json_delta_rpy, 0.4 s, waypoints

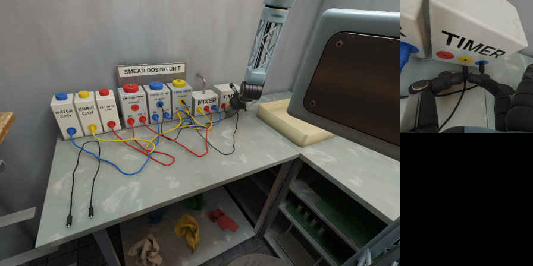R 701 -456 851, 58 -47 -67, -28 -88 38, 5, tips 0 -17 158, 30 126 156, 0 11 161, -30 126 156. Camera 119 391 1332, 59 -58 -56, -67 -74 7

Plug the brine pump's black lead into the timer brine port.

{"arm": {"position": {"x": 10.0, "y": -4.2, "z": -0.2}, "rotation": {"roll": 0.2, "pitch": -0.7, "yaw": -0.1}, "grip": 0.00, "thumb": {"thumb_x": 0.0, "thumb_y": 13.0, "thumb_z": -8.7}, "index": {"index_x": 0.0, "index_y": -0.1, "index_z": 0.2}, "middle": {"middle_x": 0.0, "middle_y": -19.1, "middle_z": -12.3}, "ring": {"ring_x": 0.0, "ring_y": 0.2, "ring_z": -0.2}}}
